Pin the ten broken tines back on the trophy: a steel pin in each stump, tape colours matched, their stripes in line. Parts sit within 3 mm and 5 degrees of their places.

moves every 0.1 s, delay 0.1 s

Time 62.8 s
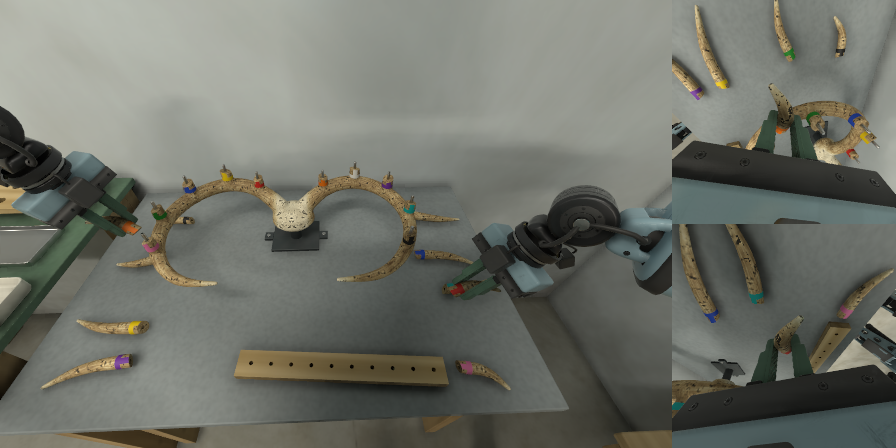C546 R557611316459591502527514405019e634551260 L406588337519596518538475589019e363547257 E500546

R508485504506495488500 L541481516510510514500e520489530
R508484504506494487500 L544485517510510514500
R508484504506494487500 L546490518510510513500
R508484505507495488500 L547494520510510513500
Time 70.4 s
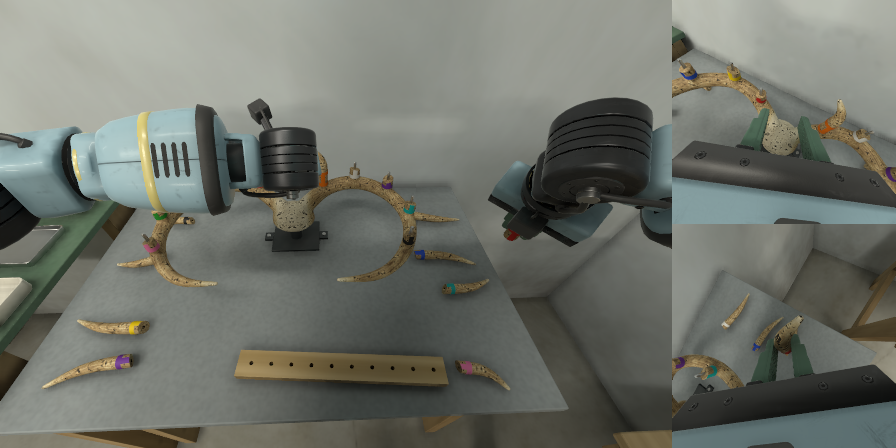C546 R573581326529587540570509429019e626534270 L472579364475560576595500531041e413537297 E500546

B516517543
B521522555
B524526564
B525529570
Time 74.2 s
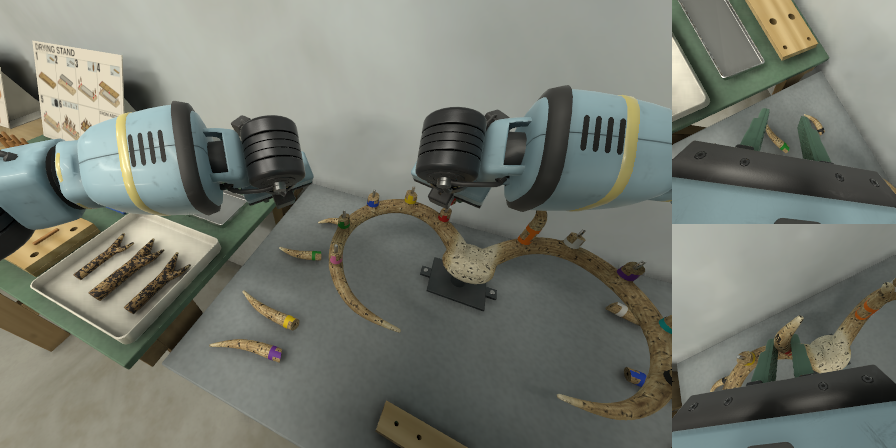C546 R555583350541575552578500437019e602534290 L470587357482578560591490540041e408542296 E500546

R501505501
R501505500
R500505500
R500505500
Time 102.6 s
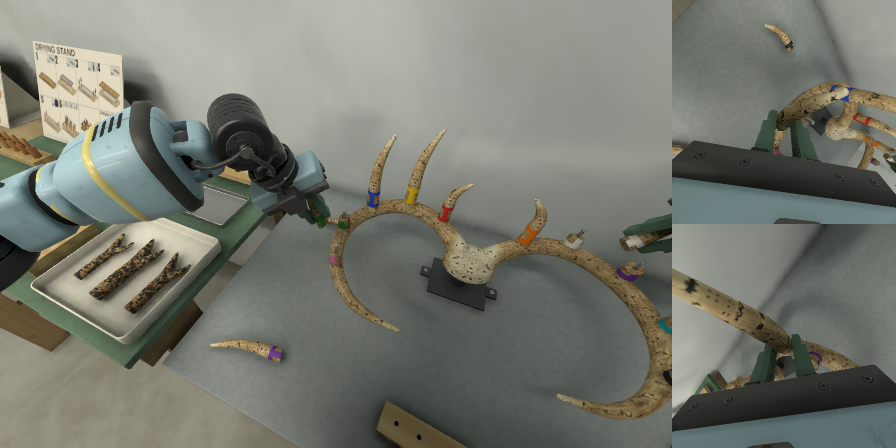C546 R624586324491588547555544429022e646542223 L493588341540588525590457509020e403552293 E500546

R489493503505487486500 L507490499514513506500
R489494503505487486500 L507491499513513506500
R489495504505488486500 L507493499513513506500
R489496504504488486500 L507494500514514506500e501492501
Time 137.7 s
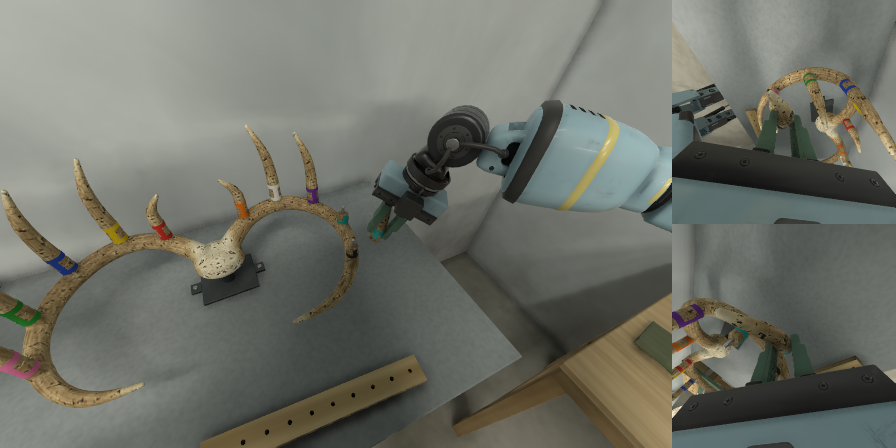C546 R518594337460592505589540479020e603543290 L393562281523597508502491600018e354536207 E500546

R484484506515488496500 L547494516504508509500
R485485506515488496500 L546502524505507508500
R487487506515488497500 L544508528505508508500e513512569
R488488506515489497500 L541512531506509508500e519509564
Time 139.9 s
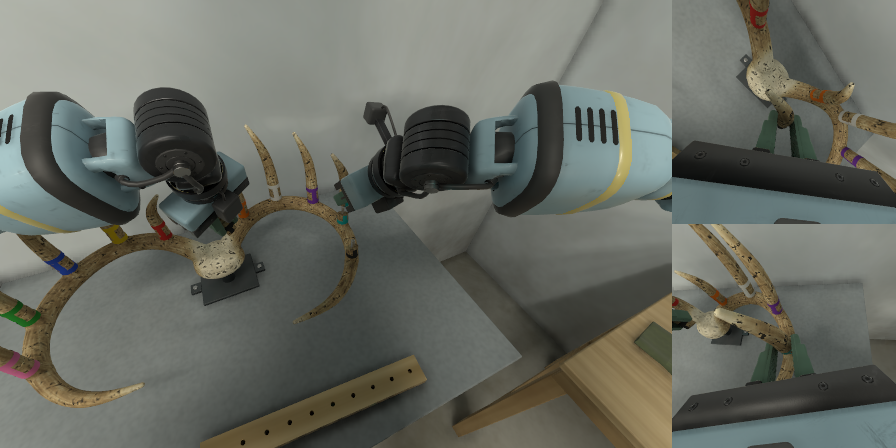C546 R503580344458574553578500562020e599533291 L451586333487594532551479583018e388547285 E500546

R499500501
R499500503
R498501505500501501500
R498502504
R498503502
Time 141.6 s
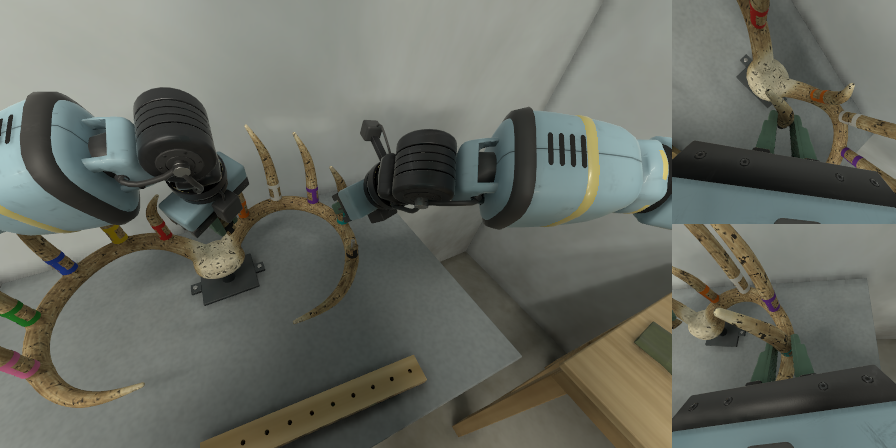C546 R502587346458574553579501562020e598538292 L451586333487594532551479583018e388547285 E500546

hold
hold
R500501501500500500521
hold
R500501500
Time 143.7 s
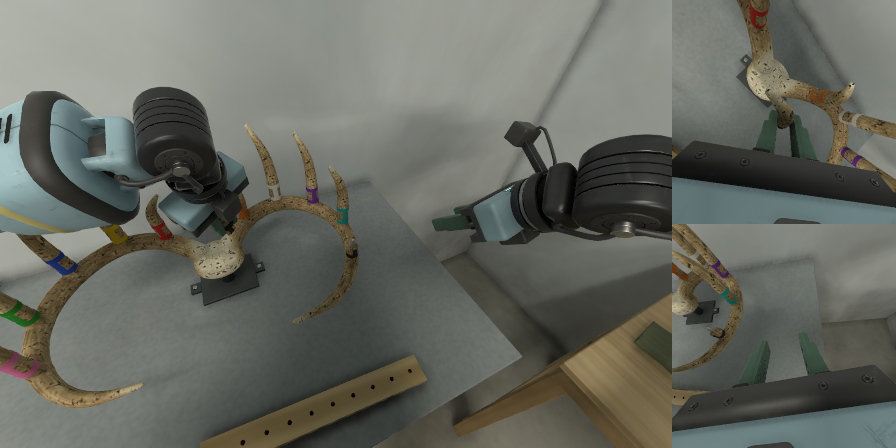C546 R545579329464574556585501553041e633536262 L451586333487594532551479583018e388546285 E500546

hold
hold
B498498500
B493492500
B486483500
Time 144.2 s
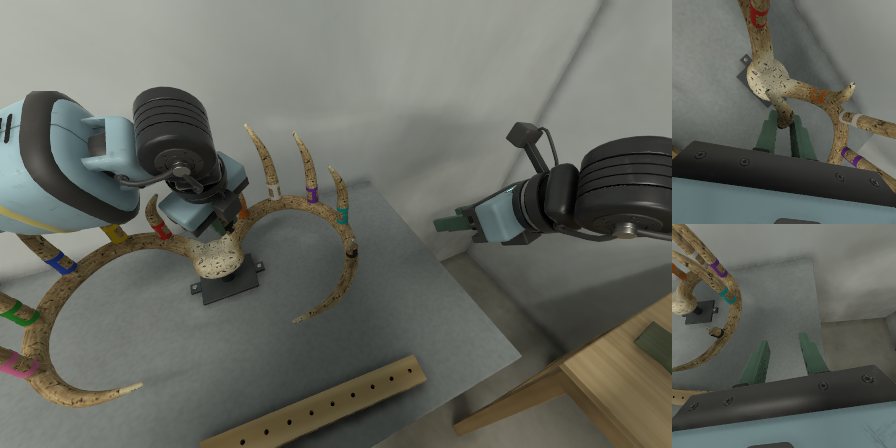C546 R546580329464574556585501553041e633536261 L451586333488594532551479583018e388546285 E500546

R502499498 B479476501
B476472501
B476472500
B479475500
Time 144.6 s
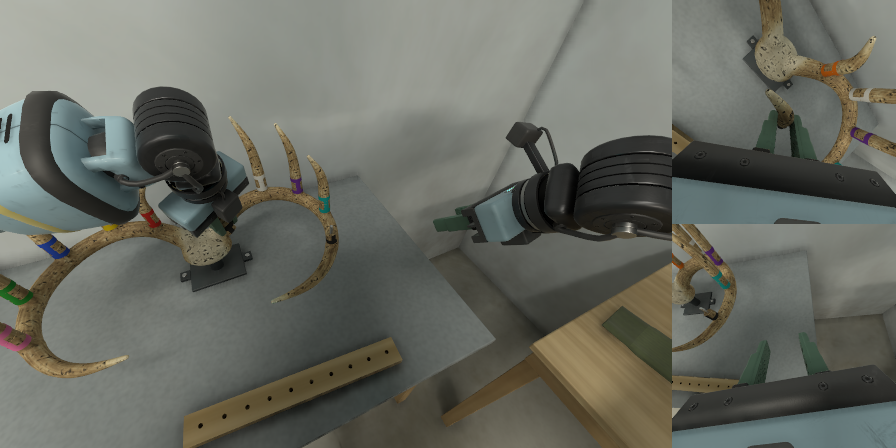C546 R545579329464574556585501553041e631536263 L451586333487594532551478583018e386547287 E500546

B485482500
B493491500
hold
hold
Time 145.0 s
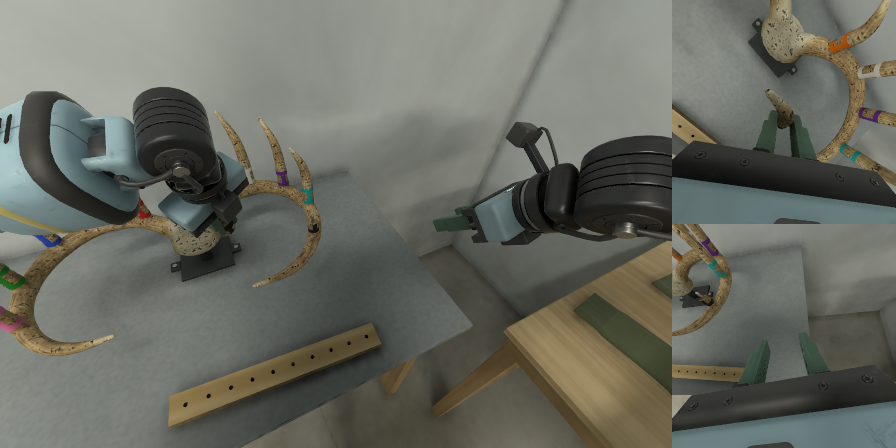C545 R545579330464574556585501553041e632536262 L451586333487594532551478583018e387547286 E500546

hold
hold
hold
hold
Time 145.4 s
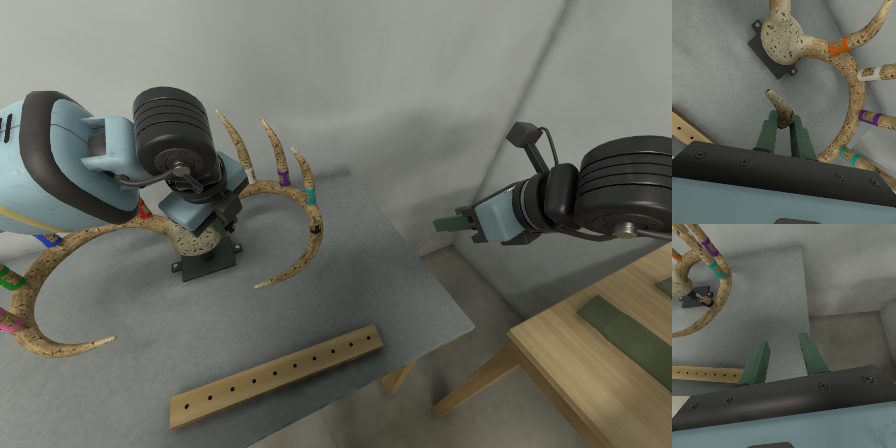C546 R545579329464574556585501553041e633536261 L451586333487594532551479583018e388546285 E500546

hold
L511497501501502504500
L523494503502505508500e524486516
L534492505504507512500e536472521
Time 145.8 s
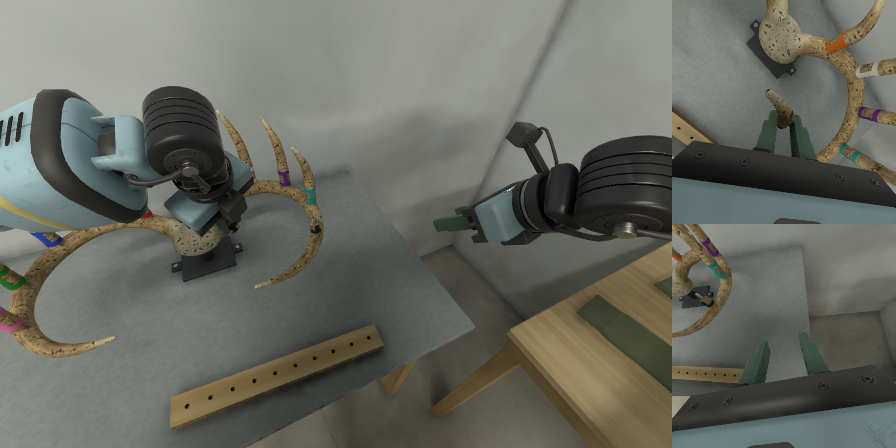C546 R546579329464574556585501553041e633536261 L455585333485593533554480582018e390546286 E500546

L540491506505509514500e547458521
L543490506505510516500e555459519
L543490507504509516500e559464515
L544493507504509516500e561473510
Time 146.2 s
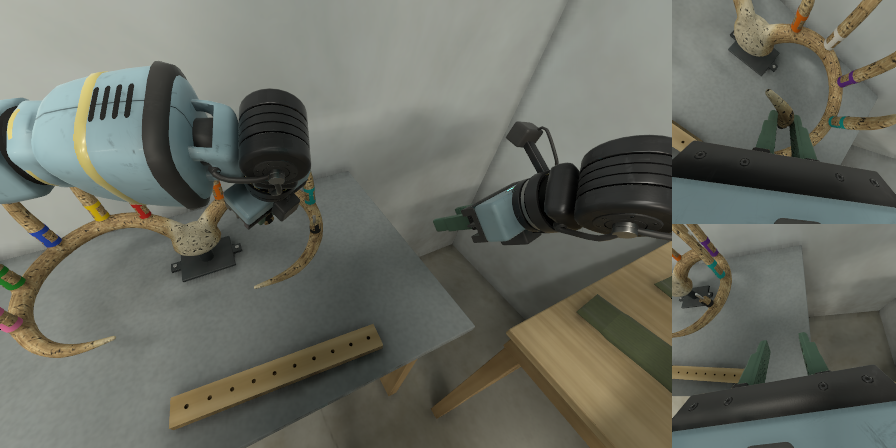C546 R545579329464574556585501553041e633535261 L471581336470586542568488573018e409531295 E500546

L543493507505509515500e561474504
L535497506504508512500e548482500
L525499505502506508500
L512500503501503504500
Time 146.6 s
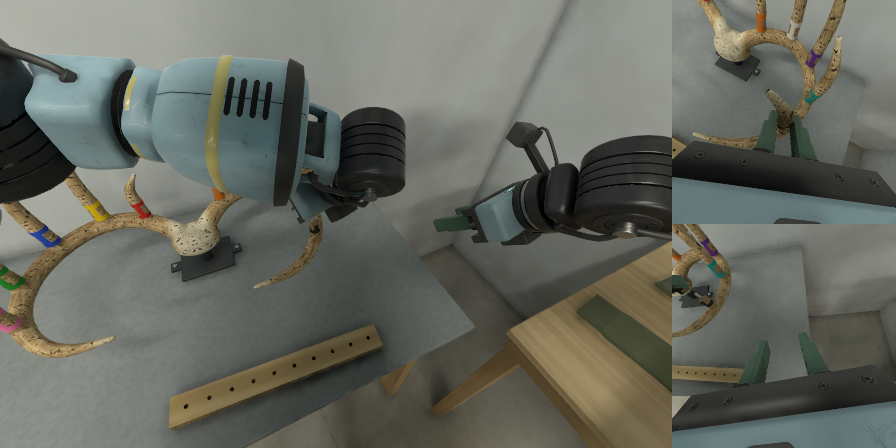C546 R545579329464574556585501553041e633536261 L487579339459576551577499563018e434520297 E500546

hold
L500500500
hold
hold
hold
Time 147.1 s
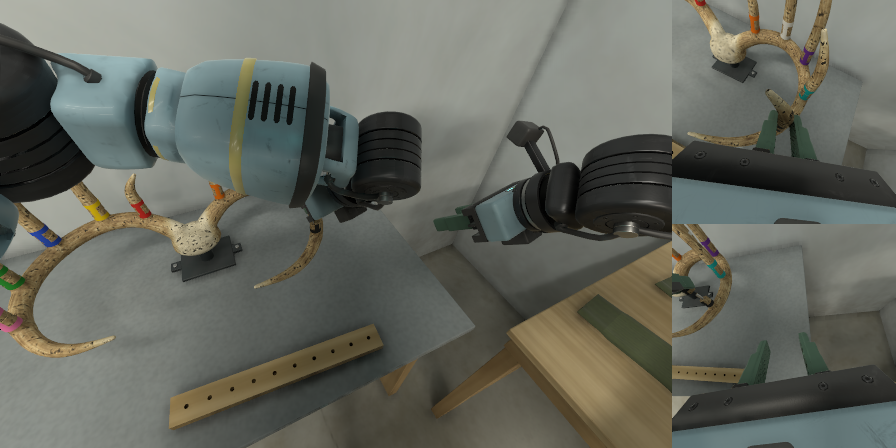C546 R545579329464574556585501553041e633536261 L490579339458575552578500562018e438520297 E500546

hold
L500501500
L500503501501501500500
L500505501501502500500
L500505501
L500505500
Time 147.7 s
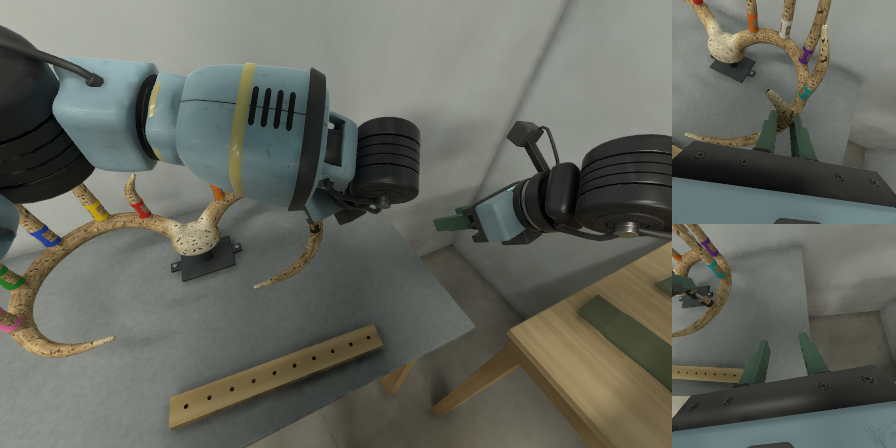C546 R545579329464574556585501553041e633536261 L490580339459574553579500561018e438521297 E500546

L500505500
L500505500
L500505500
L500505500
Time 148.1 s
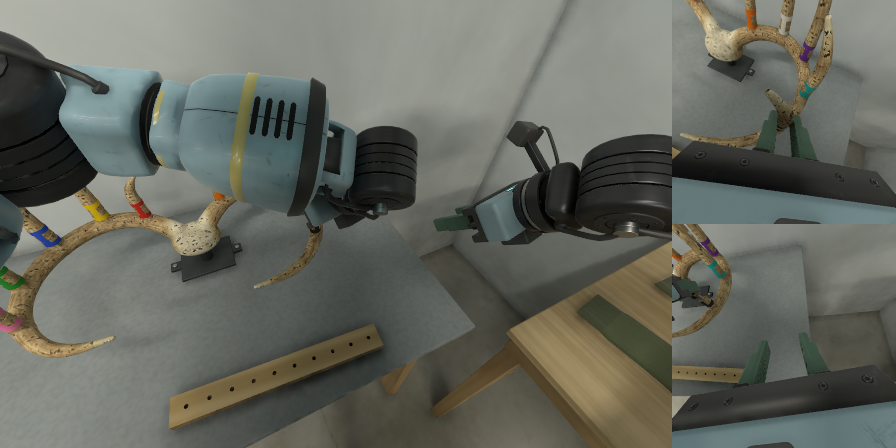C546 R545579329464574556585501553041e633536261 L490582339460574553579500561018e438522298 E500546

L500505500
L500505500
L500505500
L500504500
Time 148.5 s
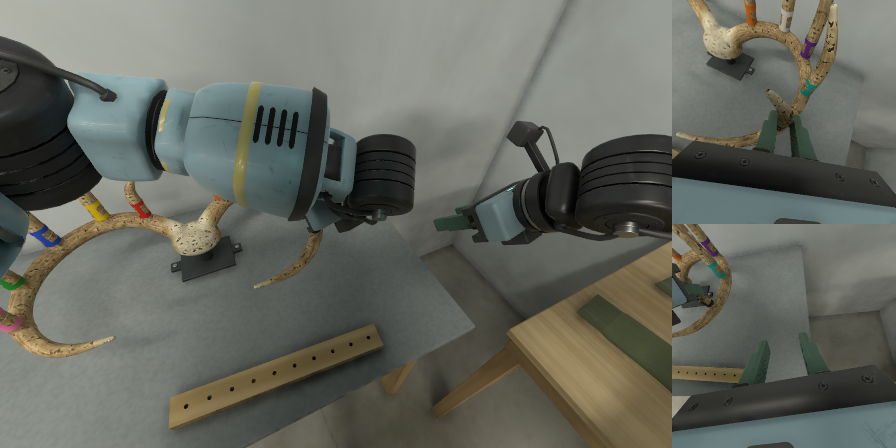C546 R545579329464574556585501553041e633536261 L490585339459574553579500561018e438523298 E500546

L500504500
L500503500
L500502500
hold
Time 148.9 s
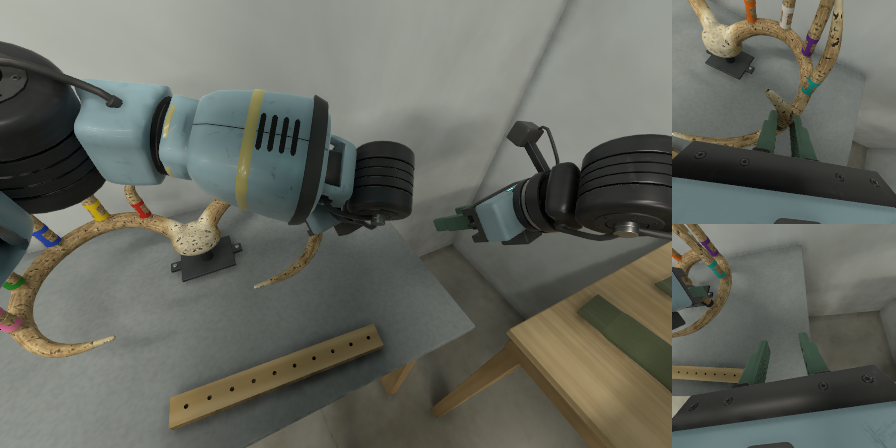C546 R545579329464574556585501553041e633536261 L490586339459574554579500561018e438524298 E500546

hold
L500500500
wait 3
L500500500500500500523
hold
hold
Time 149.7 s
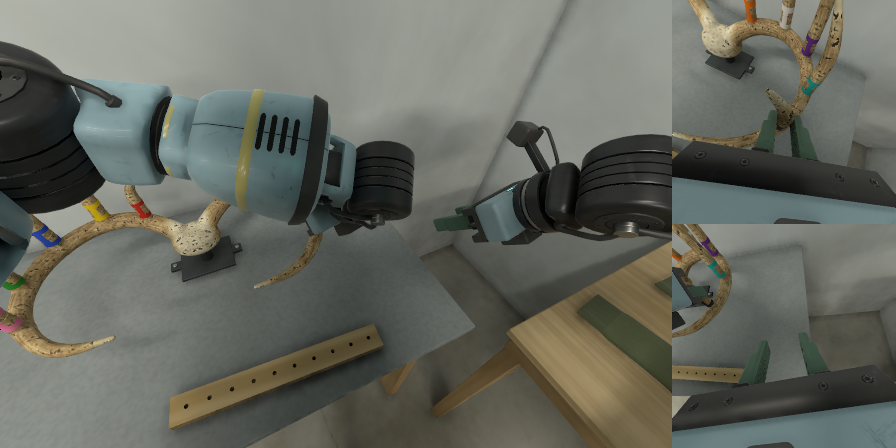C546 R545579329464574556585501553041e633536261 L490586339459574553579500561027e438524298 E500546

hold
L502497498
L507488491
L512479484e507483495
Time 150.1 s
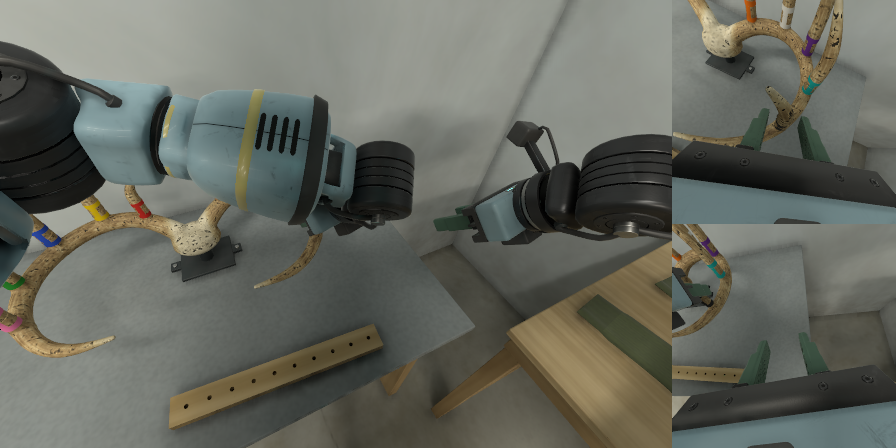C546 R545579329464574556585501553041e633536261 L490586339459574553579500561041e438524298 E500546

L513472479500501500500e509471491
L506469477500503500500e500475492
L491471480500505500500e481481494
L472478485499506500500e464488495
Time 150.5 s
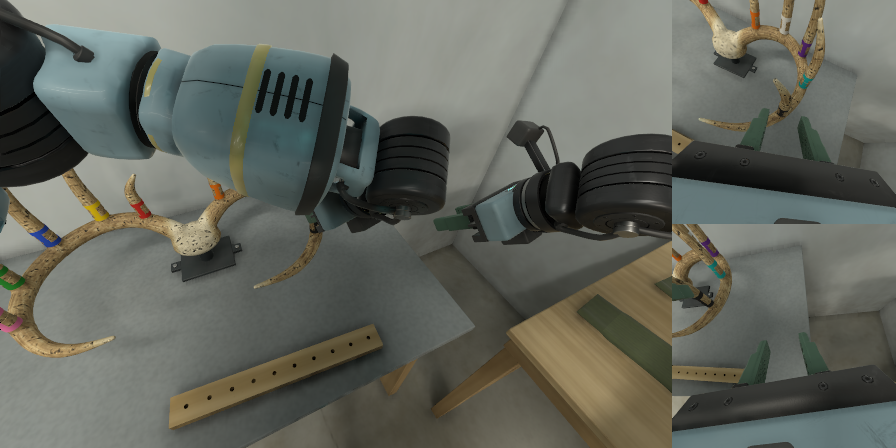C546 R545579329464574556585501553041e633536261 L494575331461574555581499559041e441515295 E500546

L458482490499506500500e451487492
L450487492499507500500
L447487494500507500500
L446488493500506500500
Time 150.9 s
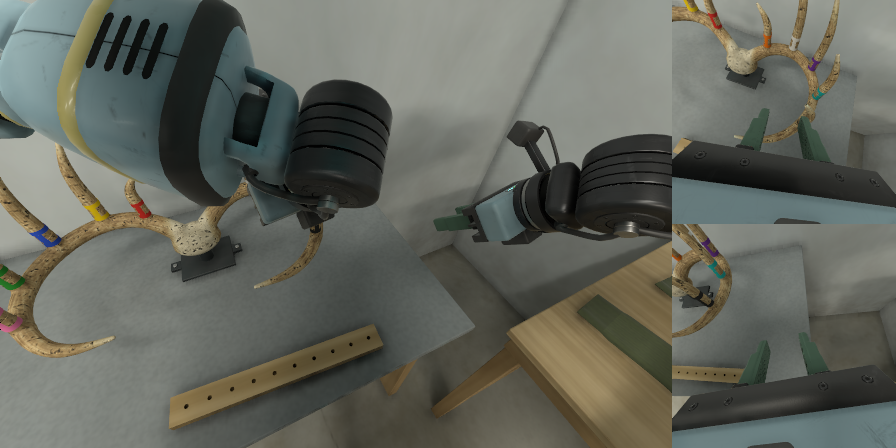C546 R545579329464574556585501553041e633536261 L478566326467575558586499551041e421509292 E500546

L446488493499505500500
L446488494499505500500
L445488494500504500500
L449490493500503500500e451506462
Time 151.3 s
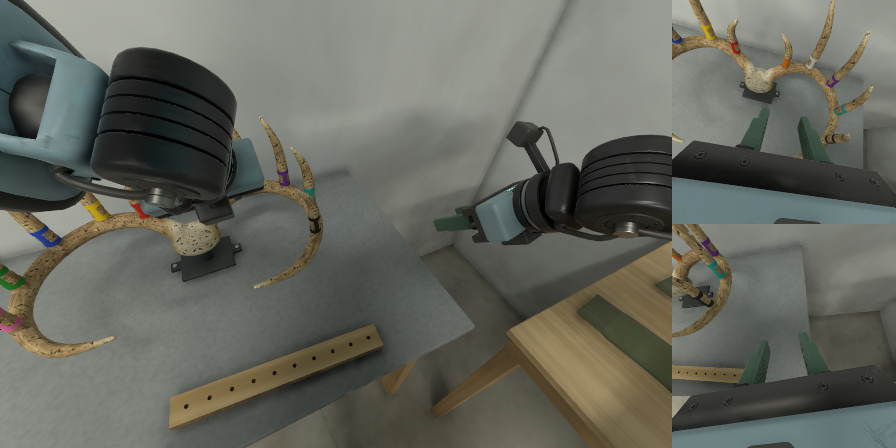C546 R545579329464574556585501553041e633536261 L455561323472575560590499543041e394510281 E500546

L461492495
L474494497
L488497499
hold
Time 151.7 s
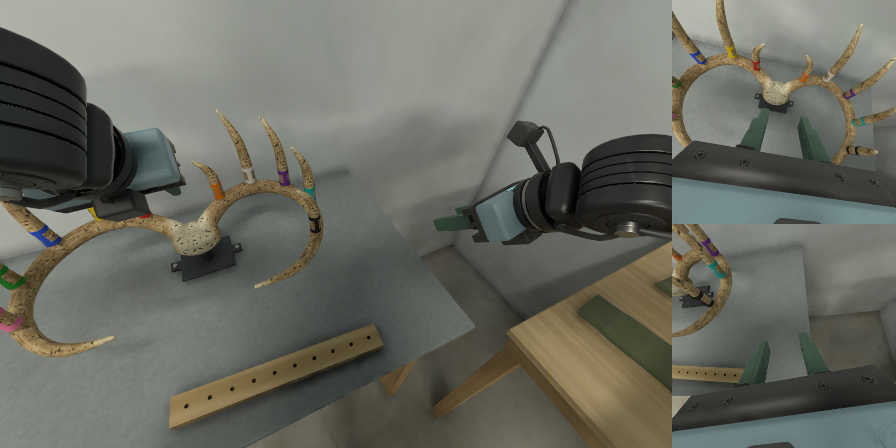C546 R546579329464574556585501553041e633536261 L438557321474575561592499540041e378512268 E500546

L500500500
hold
hold
hold
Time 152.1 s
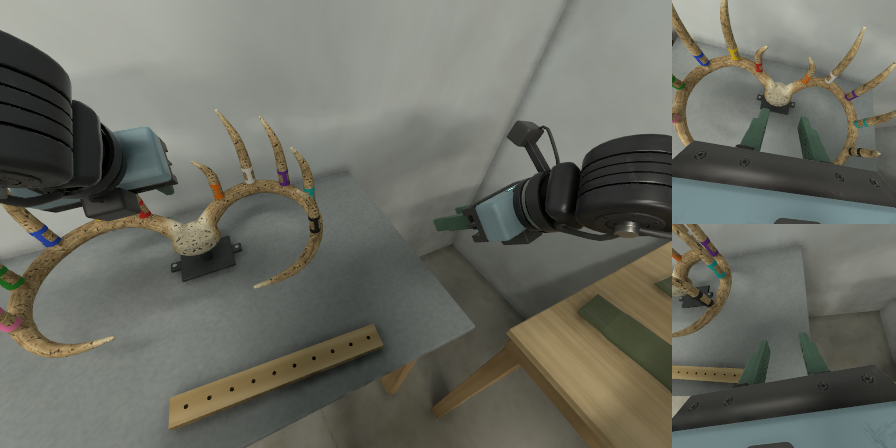C546 R545579329464574556585501553041e633536261 L437557321474575561592499540041e377513267 E500546

hold
hold
hold
hold
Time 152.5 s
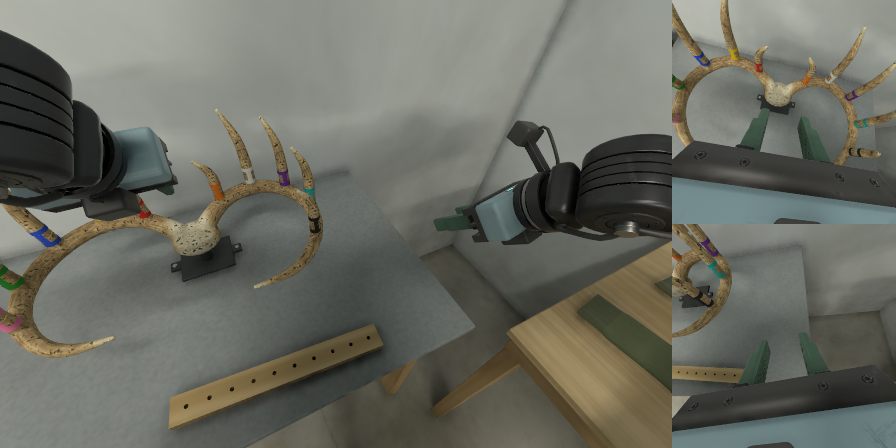C546 R545579329464574556585501553041e633536261 L437557321474575561591499540041e377513267 E500546

hold
hold
hold
hold
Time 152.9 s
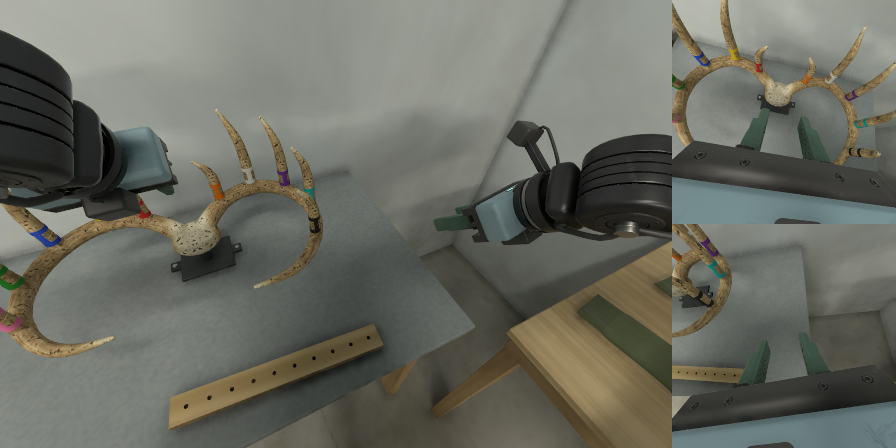C546 R545579329464574556585501553041e633536261 L437557321474575561591499540041e377513267 E500546

done
